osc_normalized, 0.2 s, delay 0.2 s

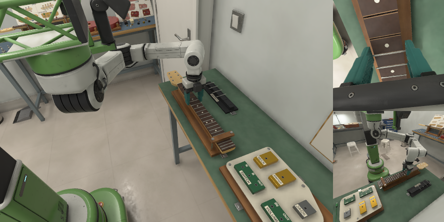R 747 145 81, 0 0 -100, 100 3 0, 55. Base. Camera 464 -490 662, 16 72 -68, 95 -30 -9

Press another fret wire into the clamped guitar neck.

[0.000, 0.001, 0.033, -0.003, -0.001, -0.001, -0.38, 0.000, 0.000, 0.000]
